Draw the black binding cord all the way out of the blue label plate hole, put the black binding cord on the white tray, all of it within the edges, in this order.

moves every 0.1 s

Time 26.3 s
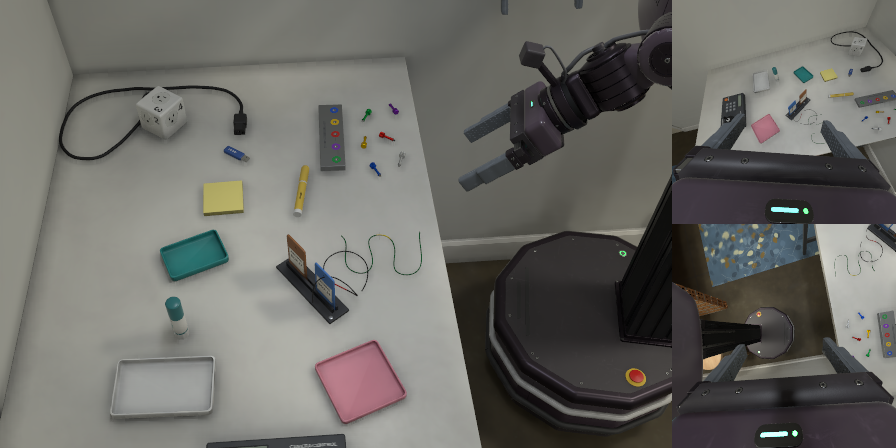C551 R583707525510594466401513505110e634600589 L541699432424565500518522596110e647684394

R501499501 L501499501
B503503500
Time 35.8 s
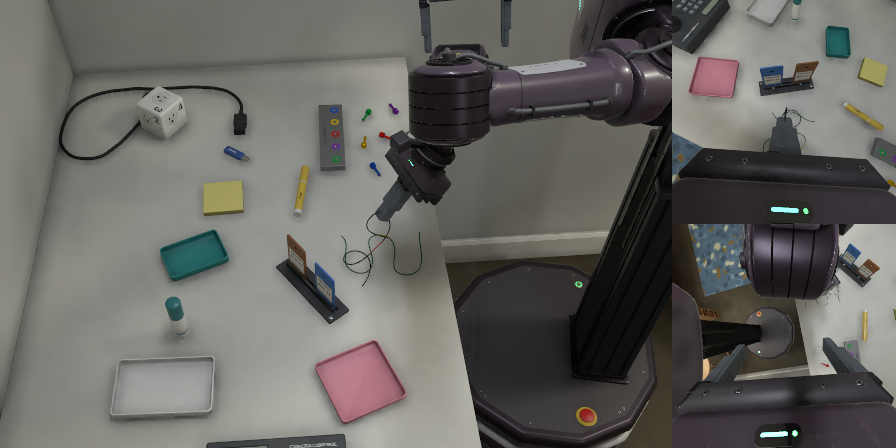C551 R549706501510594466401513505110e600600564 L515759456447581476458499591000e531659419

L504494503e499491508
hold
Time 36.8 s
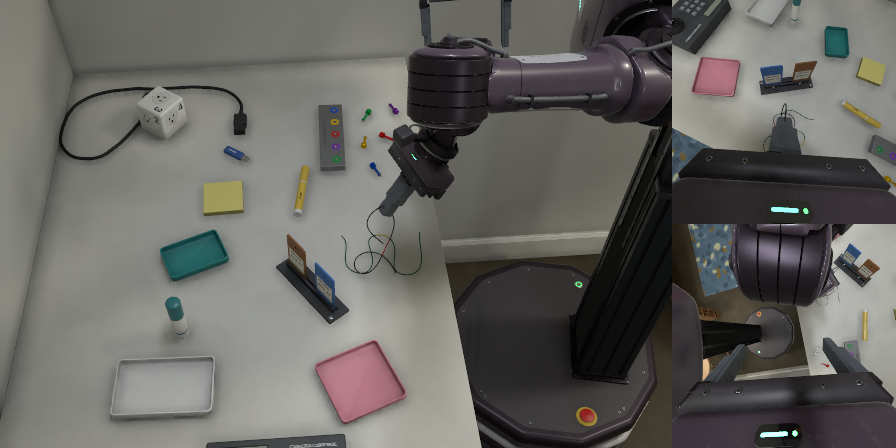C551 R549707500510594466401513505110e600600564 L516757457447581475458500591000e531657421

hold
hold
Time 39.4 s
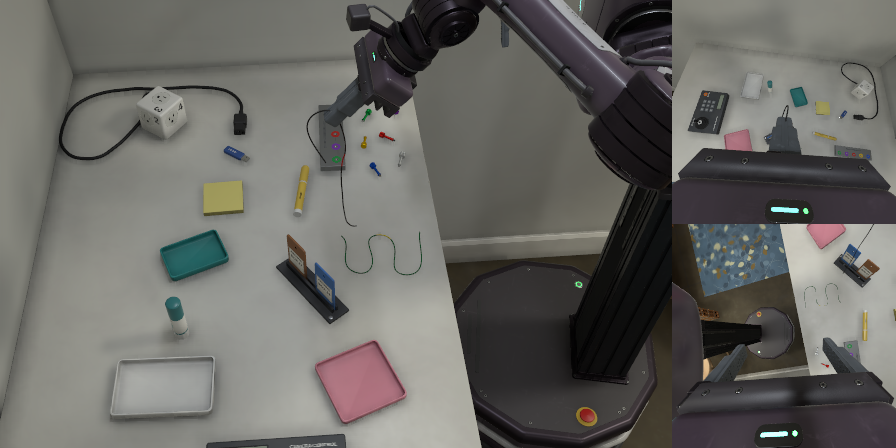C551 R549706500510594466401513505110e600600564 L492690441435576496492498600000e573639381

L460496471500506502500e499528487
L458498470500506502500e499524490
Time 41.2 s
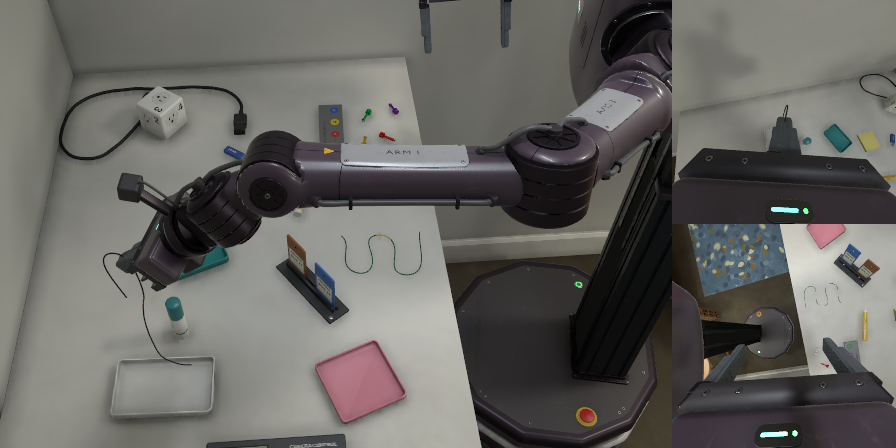C551 R549707500510594466401513505110e600600564 L429708395431570518525500597000e553656386

L500502500
L501500501
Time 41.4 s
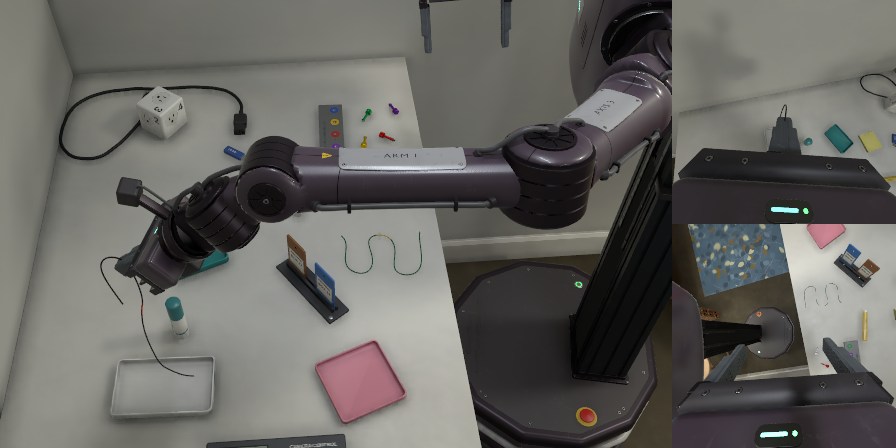C551 R549706500510594466401513505110e600600564 L428709395431570518526500597000e553657386

hold
hold
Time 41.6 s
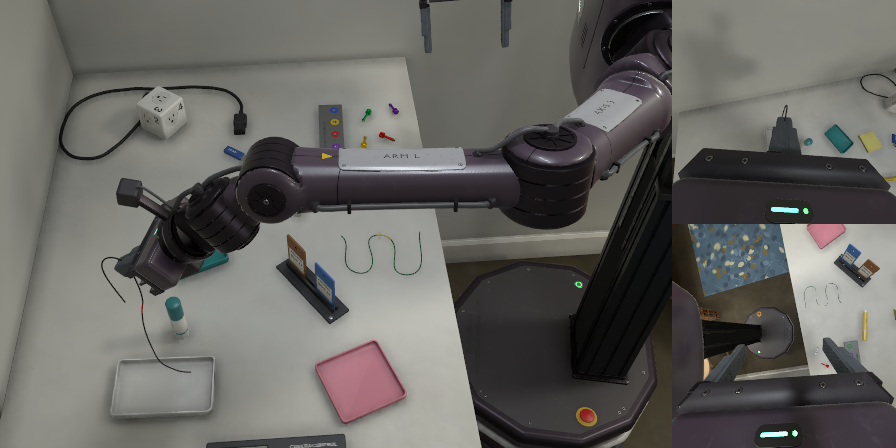C551 R549706500510594466401513505110e600600564 L428709395431570518526500597000e553657386

hold
hold
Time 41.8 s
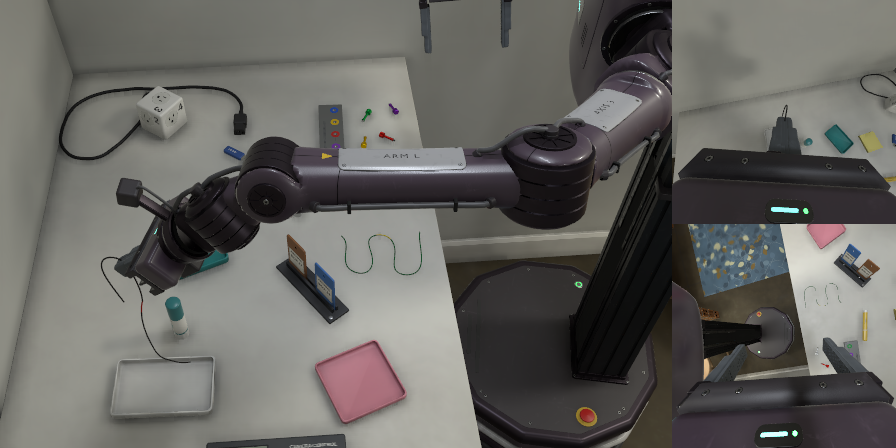C551 R549706500510594466401513505110e600600564 L428709395431570518525500597000e553657386

hold
hold
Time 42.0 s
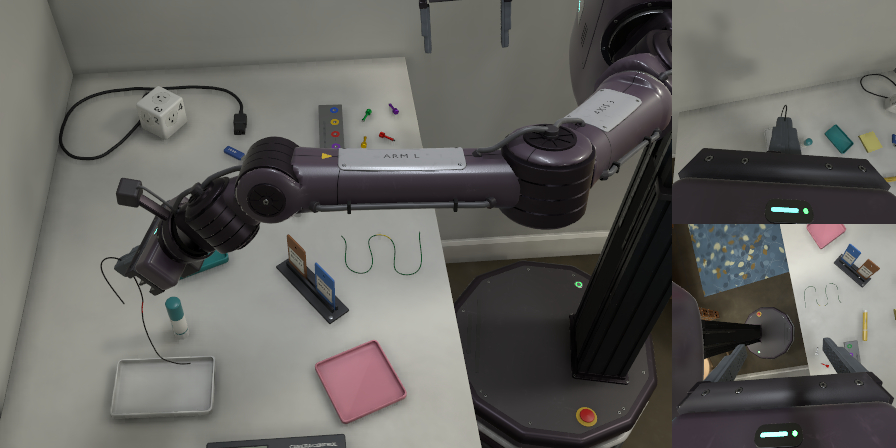C551 R549706500510594466401513505110e600600564 L428709395431570518525500597000e553657386

hold
hold
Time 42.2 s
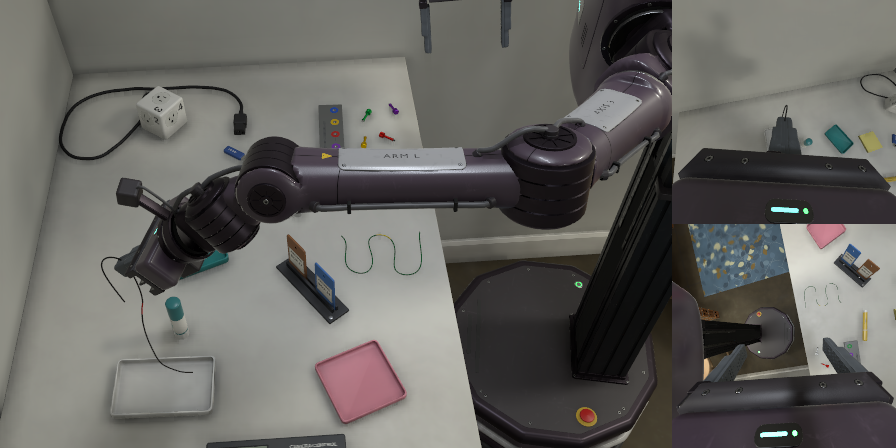C551 R549706500510594466401513505110e600600564 L428709395431570518525500597000e553657386

hold
hold
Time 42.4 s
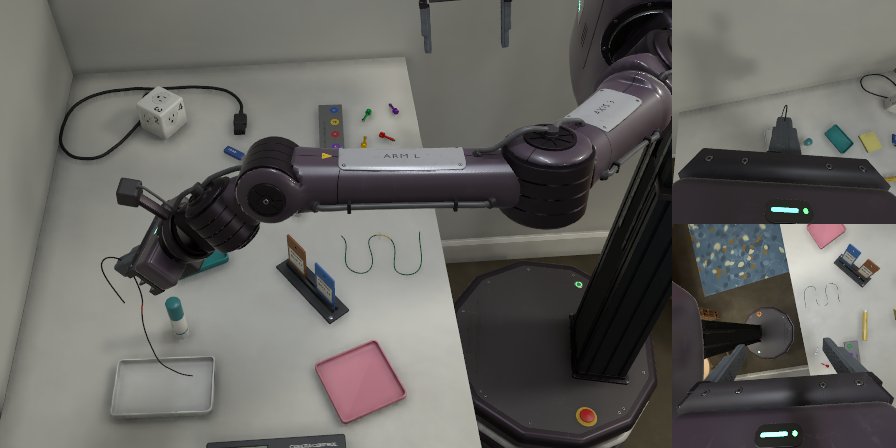C551 R549707500510594466401513505110e600600564 L428709395431570518525500597000e553657386

hold
hold
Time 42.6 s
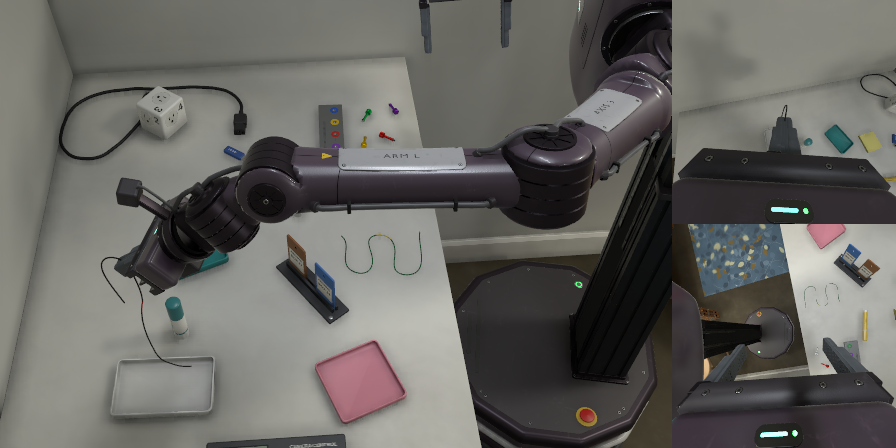C551 R549707500510594466401513505110e600600564 L428709395431570518525500597000e553657386

hold
hold
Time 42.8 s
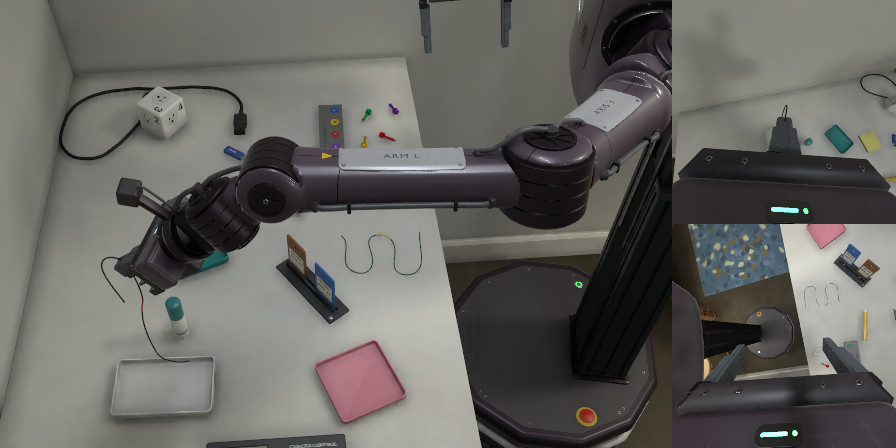C551 R549707500510594466401513505110e600600564 L428709395431570518525500597000e553657386

L502505501
L501512501
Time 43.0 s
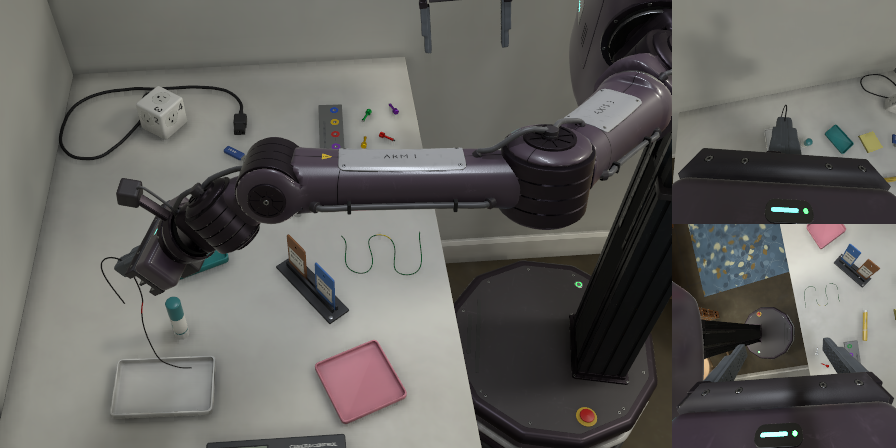C551 R549706500510594466401513505110e600600564 L428710395431570518526500597000e553657386

L500524502
L498533504
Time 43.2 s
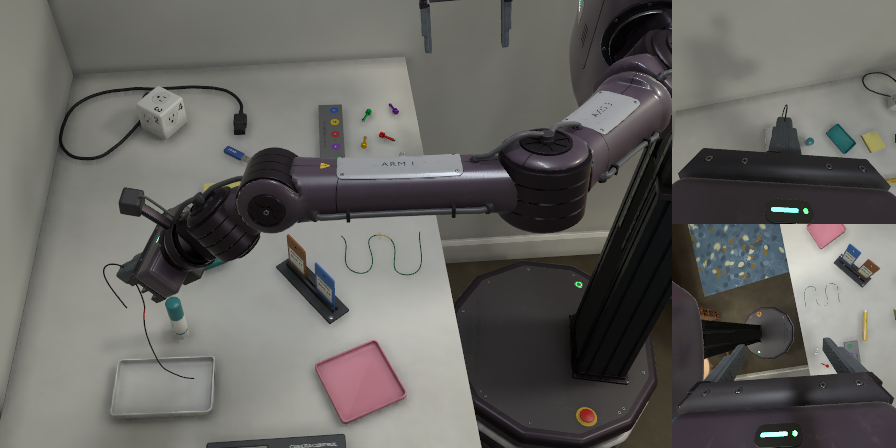C551 R549706500510594466401513505110e600600564 L427715395431570519526500597000e552659386

L490535508
L482533512
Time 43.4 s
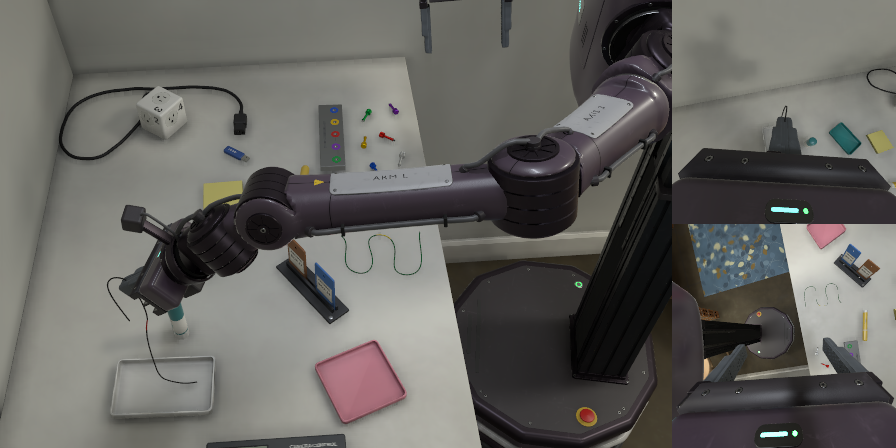C551 R549706500510594466401513505110e600600564 L425723396431570518525500597000e549663388

L477532512
L476532508
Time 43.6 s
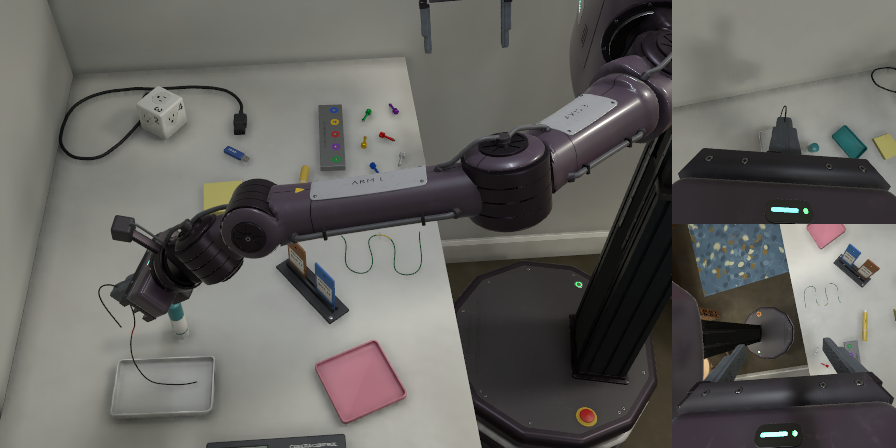C551 R549707500510594466401513505110e600600564 L420731398431570519526500597000e543667394

L480531500
L487530492
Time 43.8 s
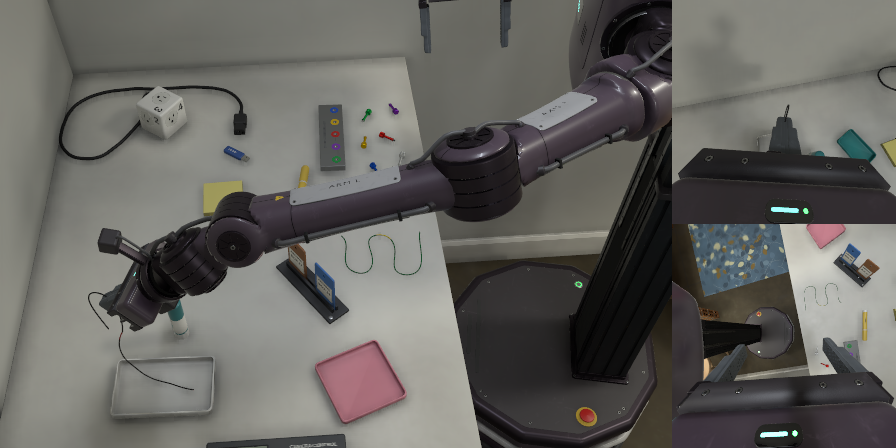C551 R549707501510594466401513505110e600600564 L414739399431570519526500597000e538673402

L499530485
L511531482
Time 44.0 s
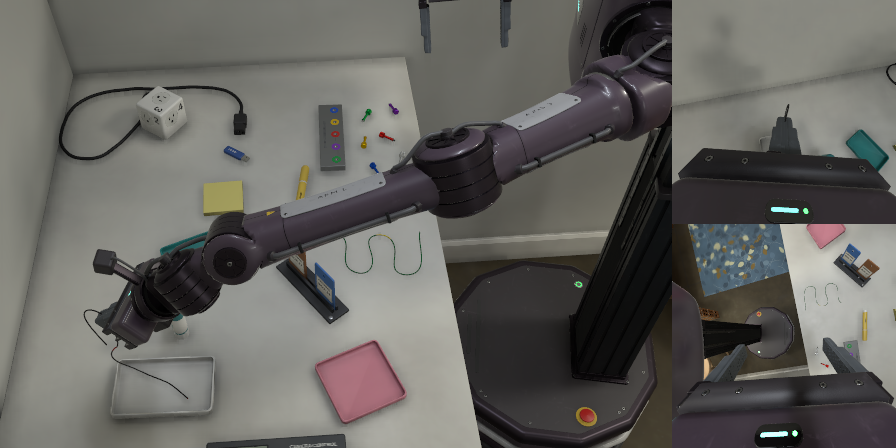C551 R549707500510594466401513505110e600600564 L413746396431570519526500597000e535680408

L521530484
L527530490
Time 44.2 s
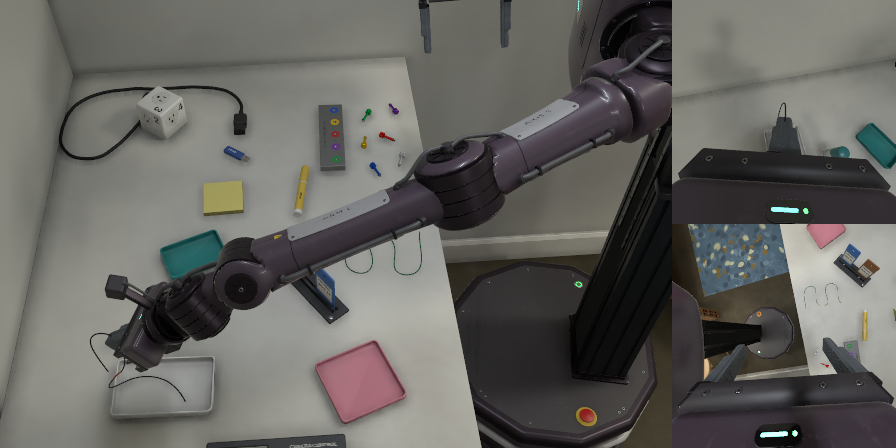C551 R549707500510594466401513505110e600600564 L417753392431570519526500597000e537683404

L530530495
L530530499
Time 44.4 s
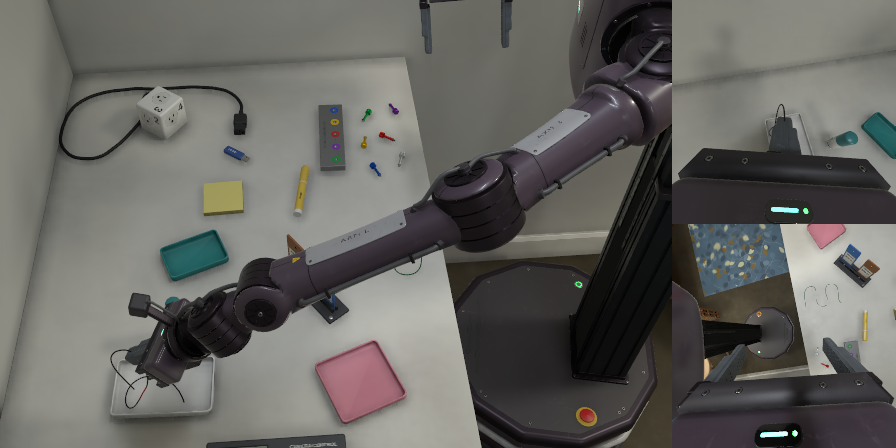C551 R549706500510594466401513505110e600600564 L423760390431570518525500597000e542683397

L529531504e514506484
L528531508e510505489
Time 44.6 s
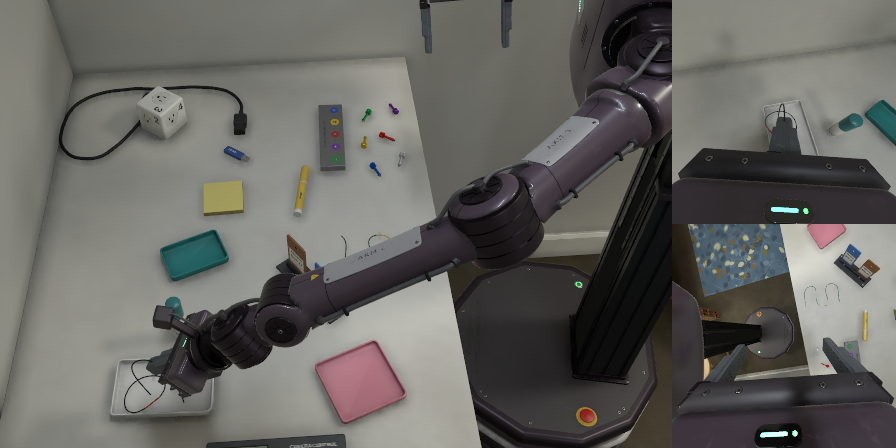C551 R549706500510594466401513505110e600600564 L429768390430570518525500597000e546684393

L522531513e507511496
L515531519e500516504
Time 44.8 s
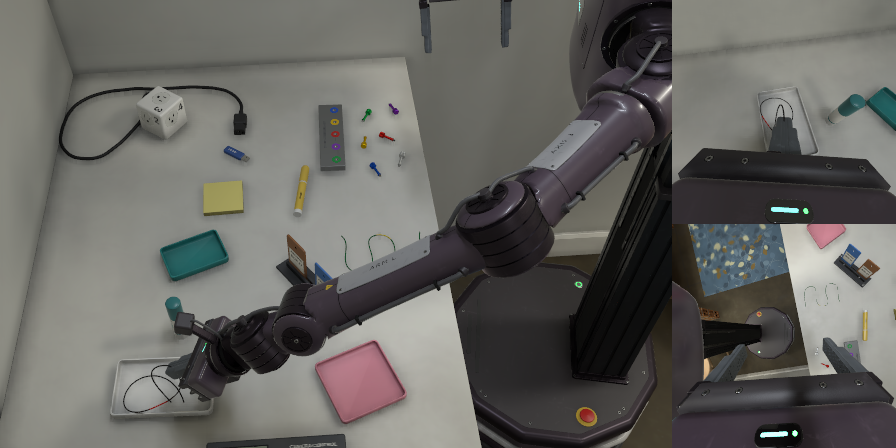C551 R549706500510594466401513505110e600600564 L434775393430569518525500597000e548686391

L505530520
L495526517
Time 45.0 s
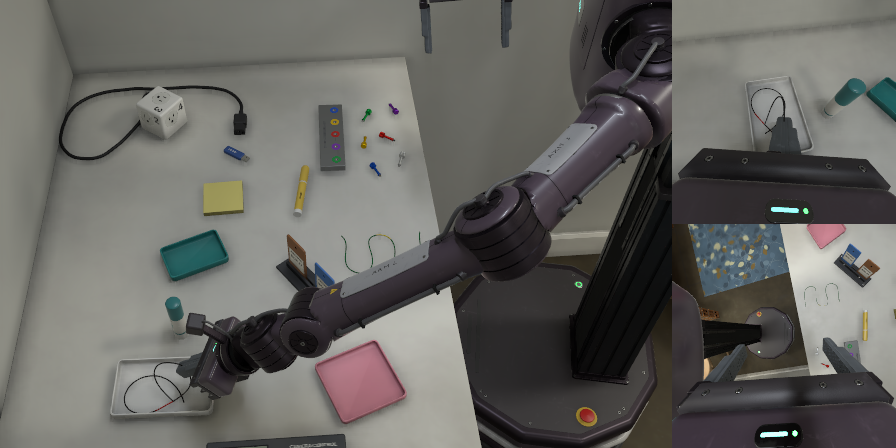C551 R549706500510594466401513505110e600600564 L435782397431570518525500597000e547690393

L492519511
L494511506
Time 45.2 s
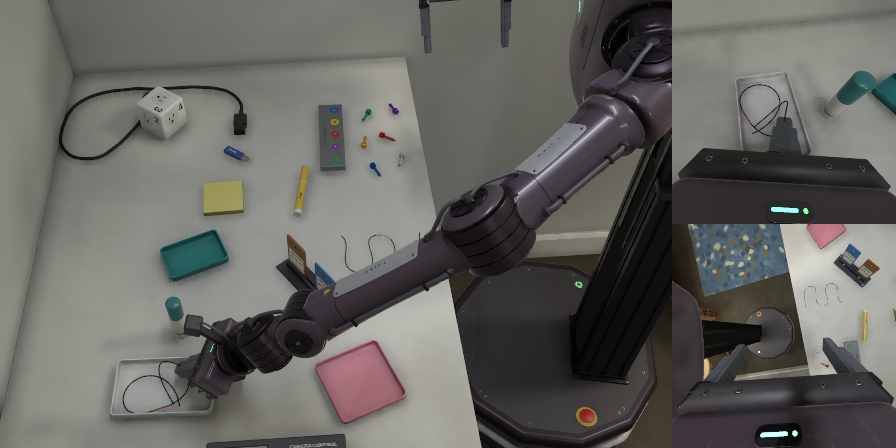C551 R549707500510594466401513505110e600600564 L433787400431570519526500597000e544694398

L498503502
L501499501
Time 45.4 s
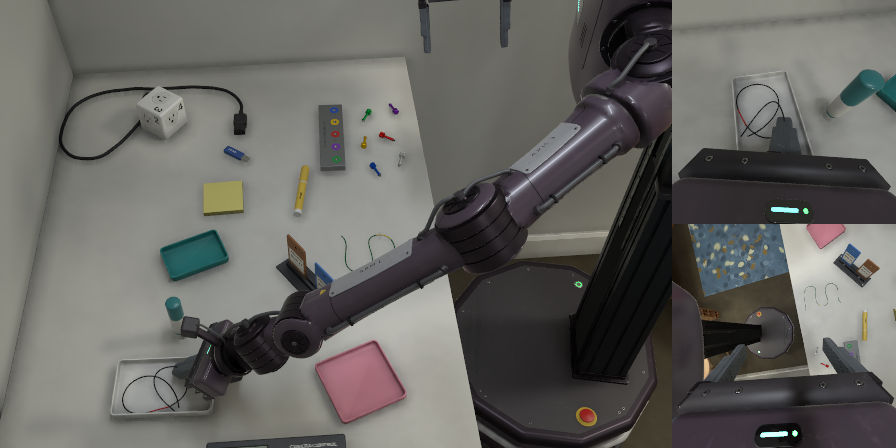C551 R549707500510594466401513505110e600600564 L432788400431570519526500597000e543696400

L502498500
hold
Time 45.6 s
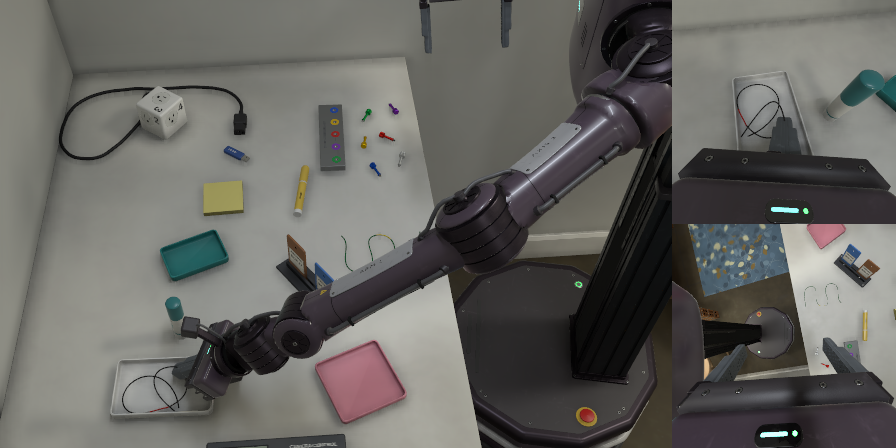C551 R549706500510594466401513505110e600600564 L432788400431569518525500597000e543696400

hold
L501498501500501500520
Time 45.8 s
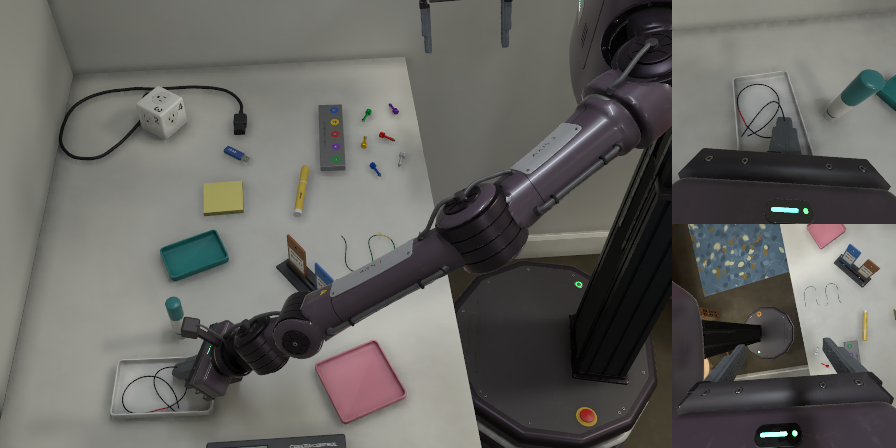C551 R549706500510594466401513505110e600600564 L432788400430569518525500597000e543696400

L502498501
hold
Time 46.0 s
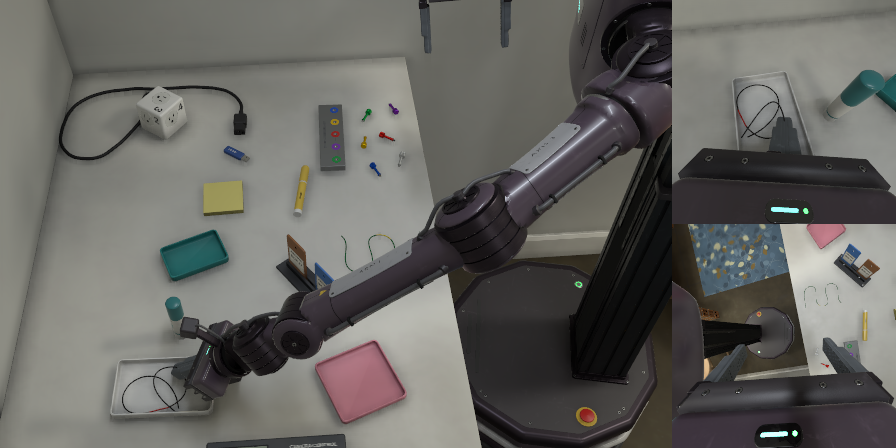C551 R549707500510594466401513505110e600600564 L432788400431570519526500596000e543697401

hold
hold
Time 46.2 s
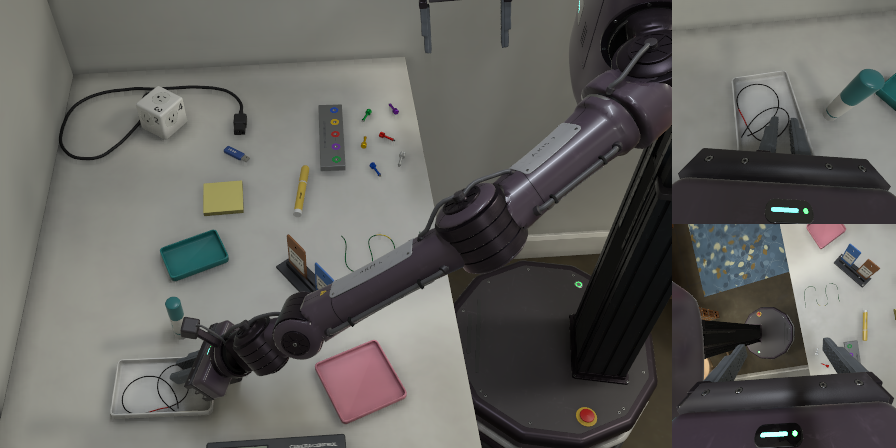C551 R549707500510594466401513505110e600600564 L432788400431570519526500596020e543696400

hold
L502497501
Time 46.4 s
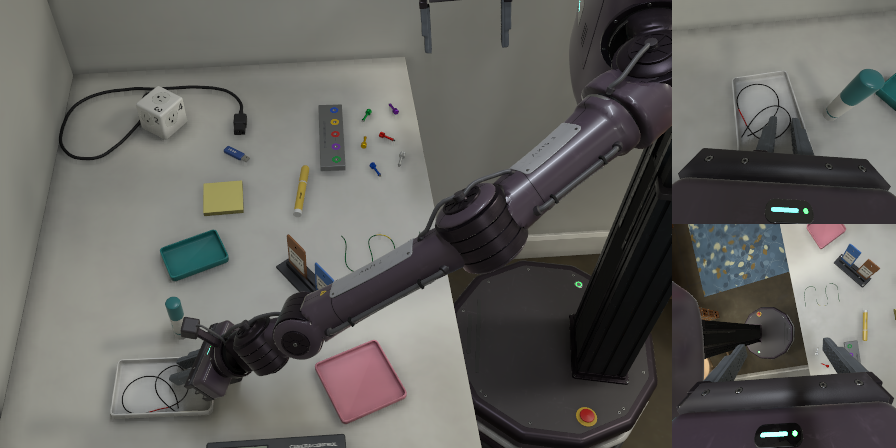C551 R549706500510594466401513505110e600600564 L432788400431570519526500596020e543696400

L503492501
L505485500499500500508
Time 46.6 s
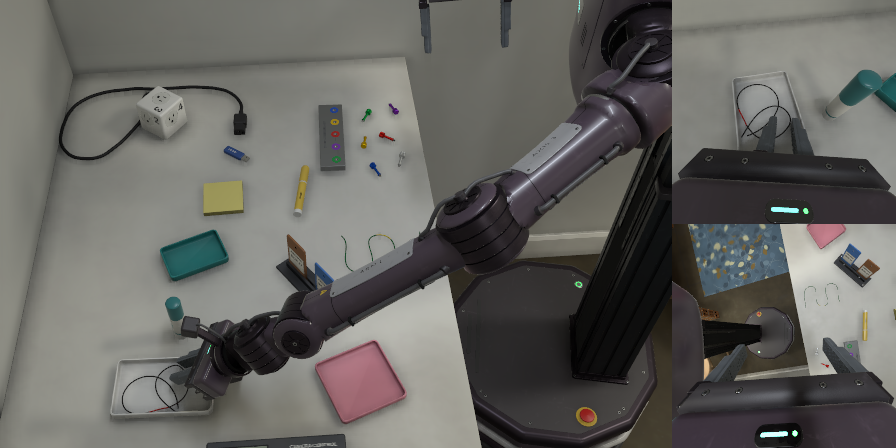C551 R549707500510594466401513505110e600600564 L432787400431570519526500596020e544695399

L508473499
L512463497500499500540
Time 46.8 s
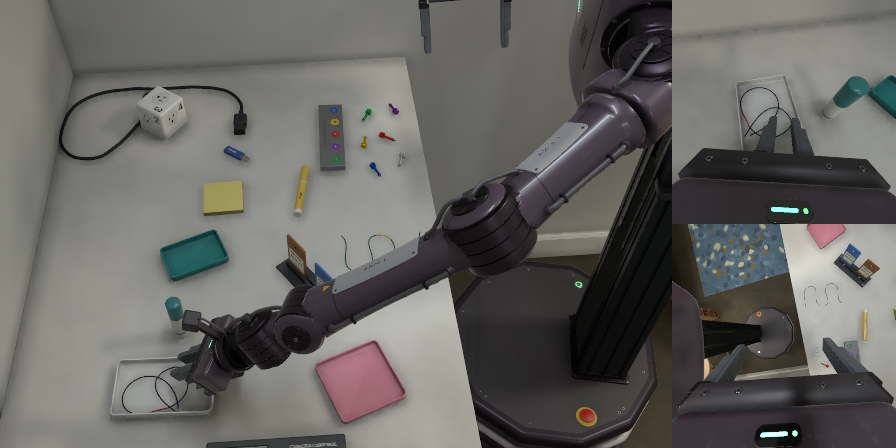C551 R549707500510594466401513505110e600600564 L434782400431570518526500597022e545690395

L517459496
L521460496500500500540
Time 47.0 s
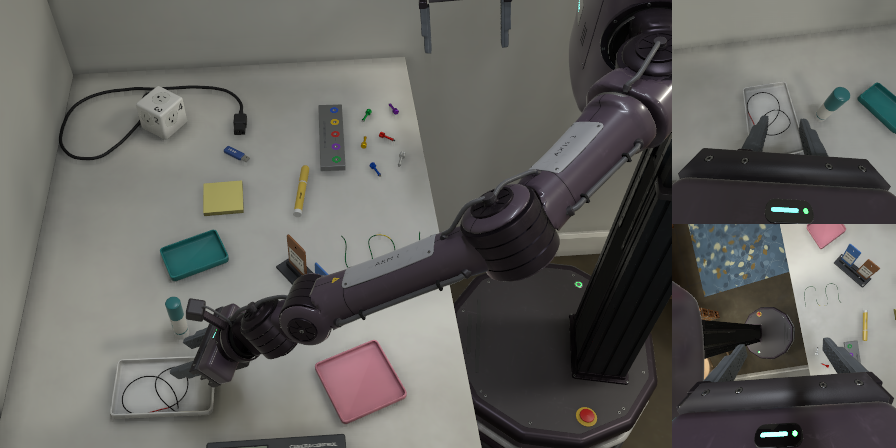C551 R549707500510594466401513505110e600600564 L437773399430570518525500597051e550683388

L522461496500501500538
L520464496500501500534
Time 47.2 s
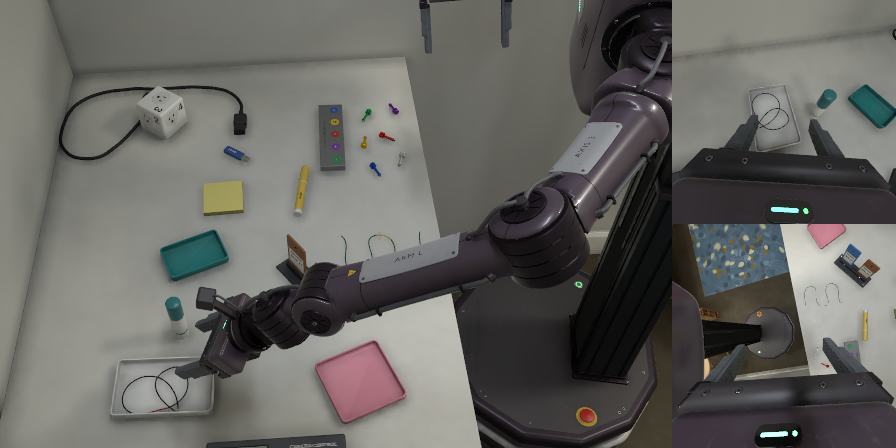C551 R549706500510594466401513505110e600600564 L441767398430569518525501597073e557678382

L514473497
L509483499
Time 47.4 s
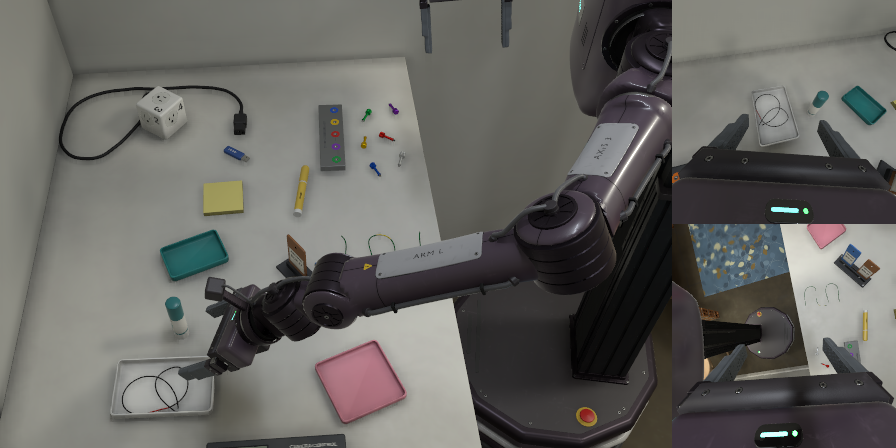C551 R549706500510594466401513505110e600600564 L445759396430569518526501597100e561675378

L505492500
hold
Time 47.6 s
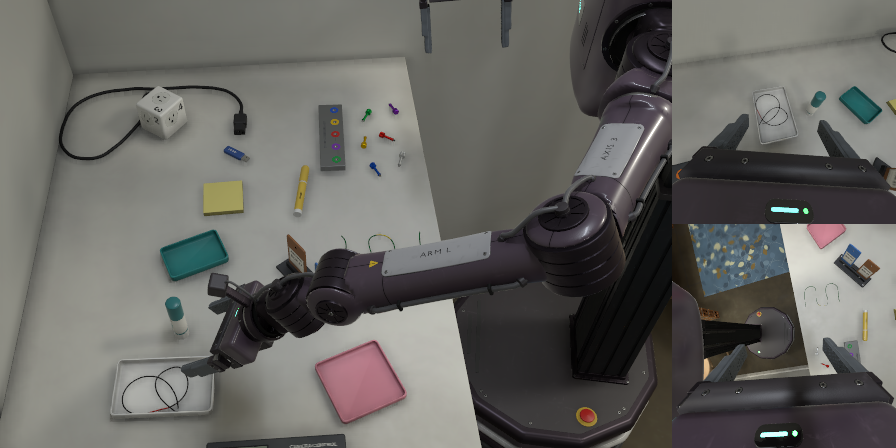C551 R549706500510594466401513505110e600600564 L446757396430569518526501597100e563675377

hold
L501498501
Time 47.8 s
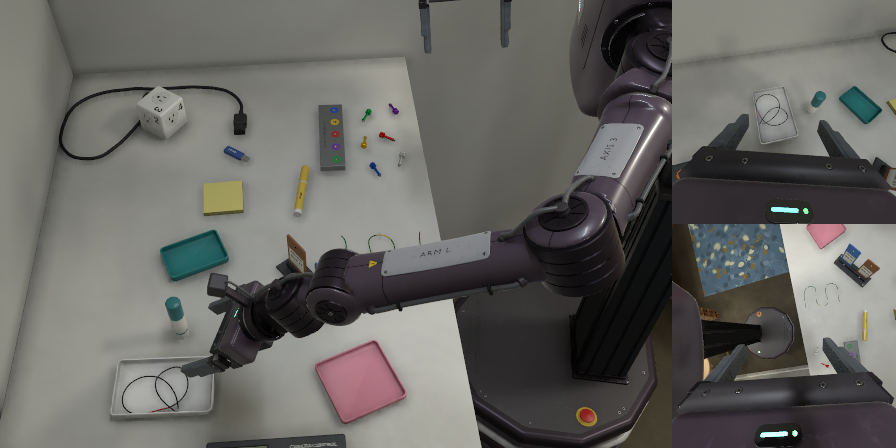C551 R549707500510594466401513505110e600600564 L446757396431570518526500597100e563675377

hold
hold
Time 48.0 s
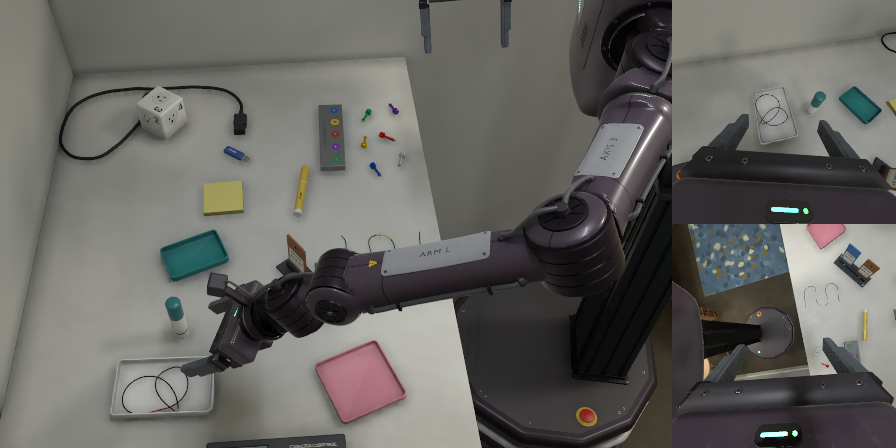C551 R549707500510594466401513505110e600600564 L446757396431570518526500597100e563675377

hold
hold
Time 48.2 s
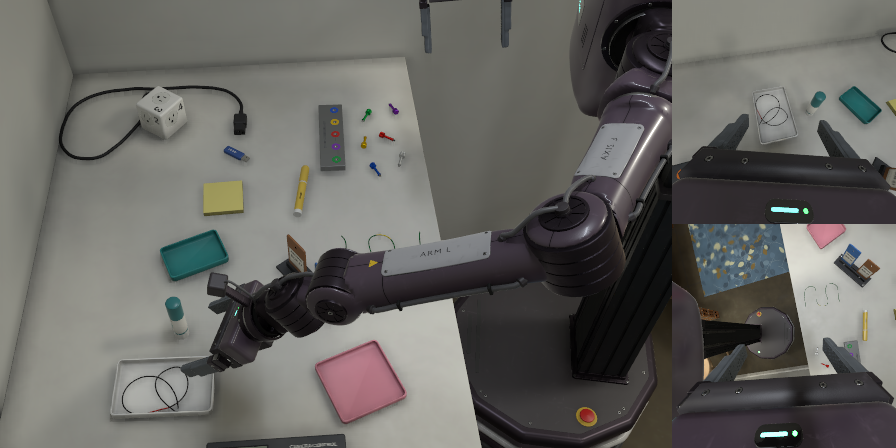C551 R549706500510594466401513505110e600600564 L446757396431569518526500597100e563675377

hold
hold
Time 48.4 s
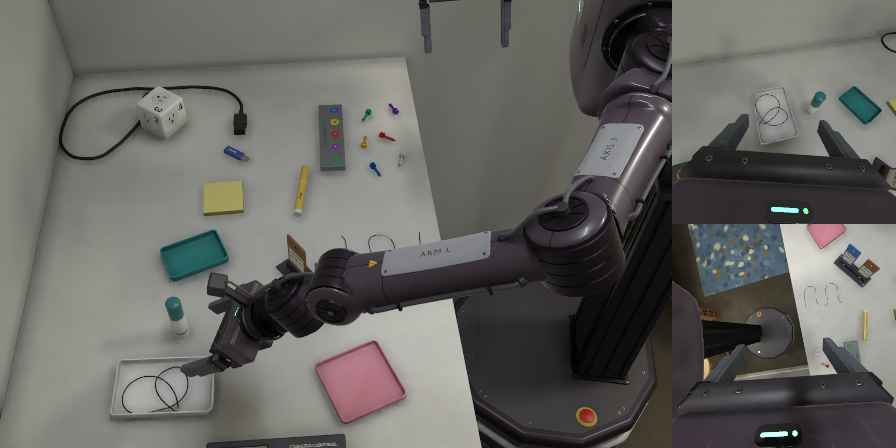C551 R549706500510594466401513505110e600600564 L446757396431570518526500597100e563675377

hold
hold
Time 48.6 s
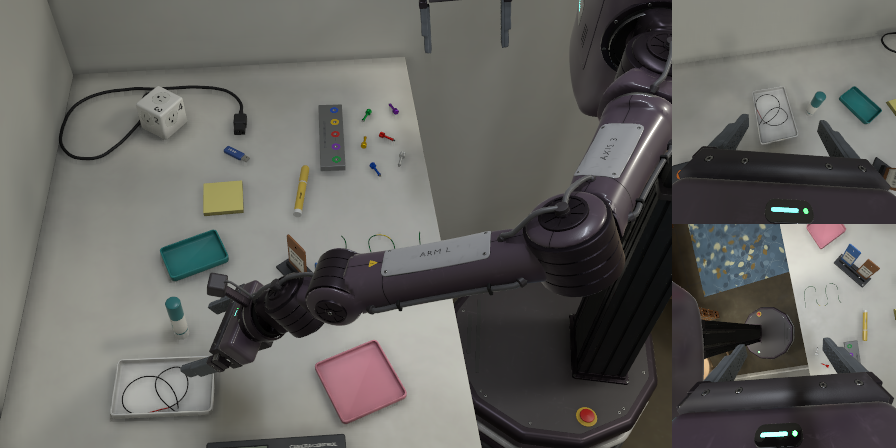C551 R549706500510594466401513505110e600600564 L446757396431570518526500597100e563675377

done
